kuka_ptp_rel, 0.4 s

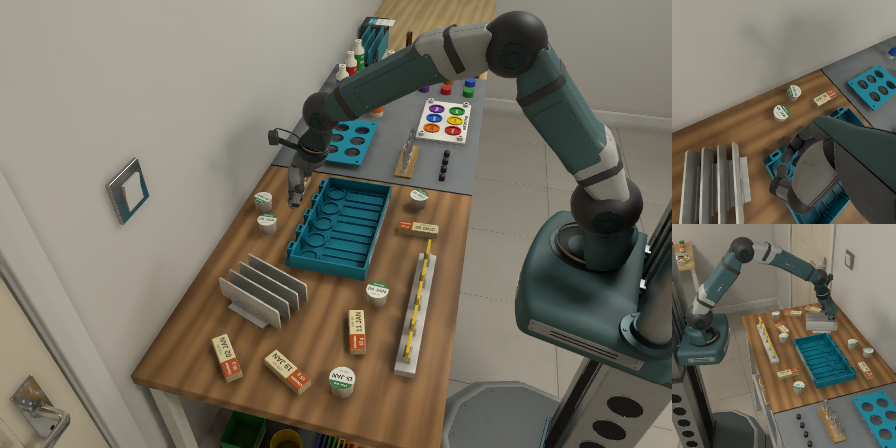R joints -12 32 91 42 70, 635 156 166, -11 55 -82, 56 -65 -51, 0, tips 18 36 106, 18 58 108, 6 43 74. Torso joints 667. Base. Camera 129 856 866, 37 -66 -65, -87 -49 -1

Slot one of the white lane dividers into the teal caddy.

PTP_REL {A1 0.04, A2 0.40, A3 -0.47, A4 0.17, A5 -0.04}
SET_base({forward 22.6, left 0.0, turn_left 0.00})
